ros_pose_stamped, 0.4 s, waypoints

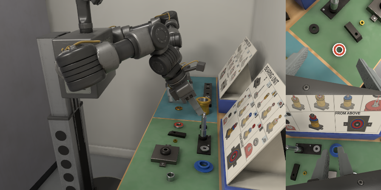R 550 -400 244, 54 8 -84, 14 -99 0, 19. L 502 -36 133, 18 -44 -88, -92 -38 0, 101. Base. Camera 474 -1168 608, -13 92 -37, 99 13 -4
right_pose: {position: {x: 0.5501, y: -0.3997, z: 0.2437}, orientation: {x: -0.957, y: -0.066, z: -0.283, w: 0.020}}
right_gripper: {position: 0.0185}
left_pose: {position: {x: 0.5024, y: -0.0364, z: 0.1327}, orientation: {x: 0.806, y: -0.538, z: 0.205, w: 0.137}}
left_gripper: {position: 0.1006}
base: {forward: 0.0000, left: 0.0000, turn_left: 0.000}

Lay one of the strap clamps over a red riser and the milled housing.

right_pose: {position: {x: 0.5499, y: -0.3995, z: 0.2439}, orientation: {x: -0.957, y: -0.066, z: -0.283, w: 0.020}}
left_pose: {position: {x: 0.4928, y: -0.1193, z: 0.0991}, orientation: {x: 0.665, y: -0.704, z: 0.171, w: 0.180}}
